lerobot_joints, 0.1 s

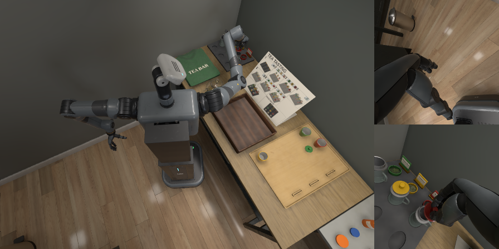R joints 42 48 -17 67 22 -82 58, 690 -518 1012, 1 0 -100, 61 -79 1, 7, tips 16 33 123, 24 58 125, 6 55 124, -14 43 56. L joints 16 95 -94 94 -94 34 -64, 98 473 683, -15 -50 -85, 44 -80 40, 96, tips 17 13 122, 29 -106 123, 6 -107 125, -18 -107 121. Torso joints 691. Base. Camera -385 -95 2000, 42 1 -91, -5 -100 -4
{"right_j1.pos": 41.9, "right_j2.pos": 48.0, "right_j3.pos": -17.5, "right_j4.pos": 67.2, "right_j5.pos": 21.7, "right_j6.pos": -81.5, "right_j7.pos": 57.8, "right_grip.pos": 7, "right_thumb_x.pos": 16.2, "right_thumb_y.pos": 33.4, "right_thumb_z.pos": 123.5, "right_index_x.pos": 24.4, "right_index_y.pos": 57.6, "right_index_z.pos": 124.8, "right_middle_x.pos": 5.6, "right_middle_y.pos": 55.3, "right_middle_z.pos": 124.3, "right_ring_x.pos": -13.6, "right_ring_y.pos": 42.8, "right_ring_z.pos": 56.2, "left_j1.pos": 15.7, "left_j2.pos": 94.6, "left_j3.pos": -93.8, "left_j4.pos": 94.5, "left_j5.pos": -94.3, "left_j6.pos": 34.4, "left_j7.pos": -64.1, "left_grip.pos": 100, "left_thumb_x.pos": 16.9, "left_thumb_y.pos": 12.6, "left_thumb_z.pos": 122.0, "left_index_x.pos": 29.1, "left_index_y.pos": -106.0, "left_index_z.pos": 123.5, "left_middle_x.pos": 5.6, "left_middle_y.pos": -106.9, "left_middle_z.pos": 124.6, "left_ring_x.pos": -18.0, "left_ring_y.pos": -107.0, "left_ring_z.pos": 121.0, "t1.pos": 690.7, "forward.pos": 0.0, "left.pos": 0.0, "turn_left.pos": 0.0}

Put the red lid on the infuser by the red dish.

{"right_j1.pos": 41.6, "right_j2.pos": 46.7, "right_j3.pos": -18.4, "right_j4.pos": 64.7, "right_j5.pos": 20.7, "right_j6.pos": -78.3, "right_j7.pos": 58.4, "right_grip.pos": 0, "right_thumb_x.pos": 18.2, "right_thumb_y.pos": 49.4, "right_thumb_z.pos": 118.6, "right_index_x.pos": 23.5, "right_index_y.pos": 48.7, "right_index_z.pos": 121.9, "right_middle_x.pos": 5.6, "right_middle_y.pos": 48.8, "right_middle_z.pos": 121.3, "right_ring_x.pos": -13.4, "right_ring_y.pos": 42.5, "right_ring_z.pos": 56.4, "left_j1.pos": 15.6, "left_j2.pos": 94.6, "left_j3.pos": -93.8, "left_j4.pos": 94.5, "left_j5.pos": -94.4, "left_j6.pos": 34.4, "left_j7.pos": -64.1, "left_grip.pos": 100, "left_thumb_x.pos": 16.8, "left_thumb_y.pos": 12.6, "left_thumb_z.pos": 122.0, "left_index_x.pos": 29.1, "left_index_y.pos": -106.0, "left_index_z.pos": 123.5, "left_middle_x.pos": 5.6, "left_middle_y.pos": -106.9, "left_middle_z.pos": 124.6, "left_ring_x.pos": -18.0, "left_ring_y.pos": -107.0, "left_ring_z.pos": 121.0, "t1.pos": 690.7, "forward.pos": 0.0, "left.pos": 0.0, "turn_left.pos": 0.0}
